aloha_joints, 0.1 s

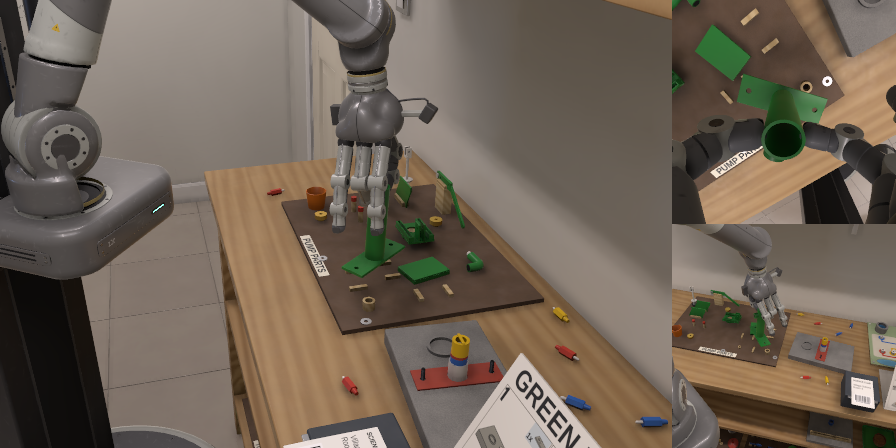R joints -58 16 -39 113 -5 55 94, 523 189 198, 13 0 -99, -6 -100 -1, 26, tips 0 -26 157, 30 94 176, 0 23 159, -30 98 175. Torso joints 740. Camera 818 -793 675, -31 83 -46, 94 35 0
[-1.010, 0.285, -0.674, 1.977, -0.082, 0.961, 1.632, 0.17, 0.000, -0.026, 0.157, 0.030, 0.094, 0.176, 0.000, 0.023, 0.159, -0.030, 0.098, 0.175, 0.740]

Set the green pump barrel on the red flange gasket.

[-0.956, 0.362, -0.744, 1.883, -0.081, 1.024, 1.752, 0.07, 0.000, -0.012, 0.151, 0.030, 0.094, 0.176, 0.000, 0.000, 0.147, -0.030, 0.098, 0.176, 0.740]
